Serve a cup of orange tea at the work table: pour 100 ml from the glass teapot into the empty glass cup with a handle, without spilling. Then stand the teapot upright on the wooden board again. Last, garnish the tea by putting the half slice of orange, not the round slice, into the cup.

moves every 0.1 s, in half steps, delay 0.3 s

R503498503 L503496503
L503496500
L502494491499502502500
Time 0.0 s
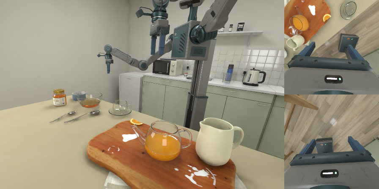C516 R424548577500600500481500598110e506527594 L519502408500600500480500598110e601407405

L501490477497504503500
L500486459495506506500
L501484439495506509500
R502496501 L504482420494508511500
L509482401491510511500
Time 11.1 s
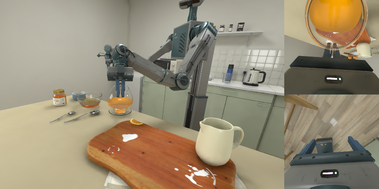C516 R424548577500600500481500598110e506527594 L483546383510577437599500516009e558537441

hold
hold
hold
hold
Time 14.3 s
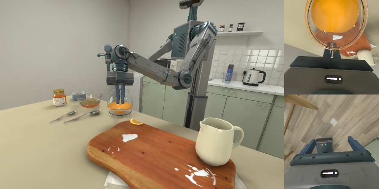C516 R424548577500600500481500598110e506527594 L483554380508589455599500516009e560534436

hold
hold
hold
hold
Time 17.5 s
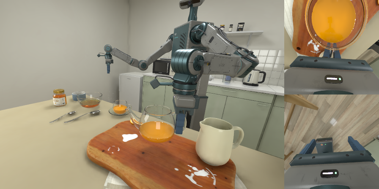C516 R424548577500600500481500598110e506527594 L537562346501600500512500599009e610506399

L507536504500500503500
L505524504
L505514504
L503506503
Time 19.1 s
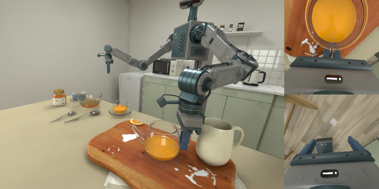C516 R424548577500600500481500598110e506527594 L541575345500600500507500600009e612510401

hold
hold
hold
hold
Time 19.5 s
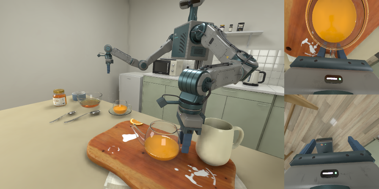C516 R424548577500600500481500598110e506527594 L541575344500600500507500600034e612510401

L505482504
L503466505
L502436504
L503412503
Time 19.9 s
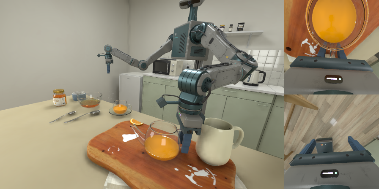C516 R424548577500600500481500598110e506527594 L541575344500600500507500600034e612510401

L503388503
L501380506500500500503
L488396521500506500500
L471426541500514500508
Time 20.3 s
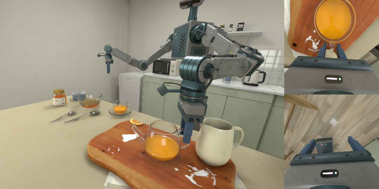C516 R424548577500600500481500598110e506527594 L541564345500600500507500600034e614505398

L448466566500526500500
L431496583500532500505
L422512594500536500500
L420516597500538500505
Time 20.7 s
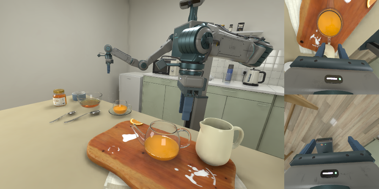C516 R424548577500600500481500598110e506527594 L537547349500600500512500599042e616495395

L420516597500538500500
L420516600500538500505
L420514600500538500500
L420514597500538500504
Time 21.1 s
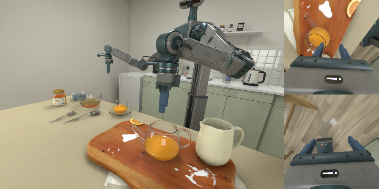C516 R424548577500600500481500598110e506527594 L523549364500600500534500594052e607508400

L425514591500536500500
L434512580500530500500
L451510563499524502500
L467506543499516502500
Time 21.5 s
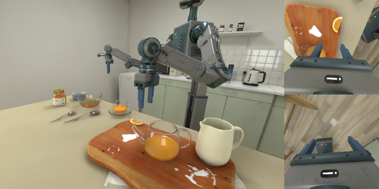C516 R424548577500600500481500598110e506527594 L507553381500600500555500583061e591522410

L485502524
L497498510502504501500
hold
hold
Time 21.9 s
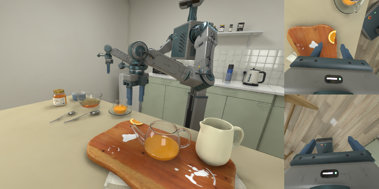C516 R424548577500600500481500598110e506527594 L498555392500600500567500575061e581529419

hold
hold
L502496504
L502496504
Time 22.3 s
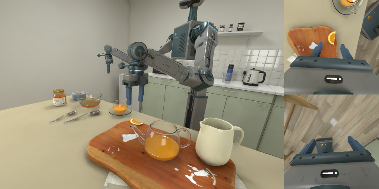C516 R424548577500600500481500598110e506527594 L498555392499600500567500574061e580529419

L500496503
hold
hold
hold
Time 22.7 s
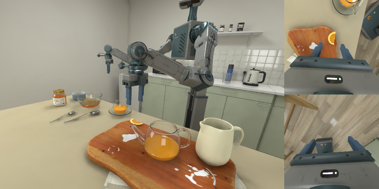C516 R424548577500600500481500598110e506527594 L498555392499600500567500574061e580529419

L502510504
L502526504500500500495
L503552503
L502570501498498499493
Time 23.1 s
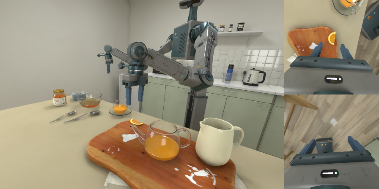C516 R424548577500600500481500598110e506527594 L497555392499600500567500574061e579529420

L502582501
L500580503
L503566503
L503548503
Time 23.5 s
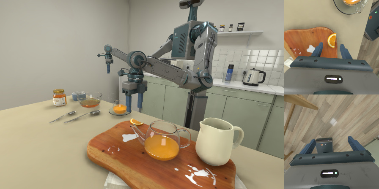C516 R424548577500600500481500598110e506527594 L497565392500600500567500574054e580532422

L503532503
L502522501
L503512503
hold
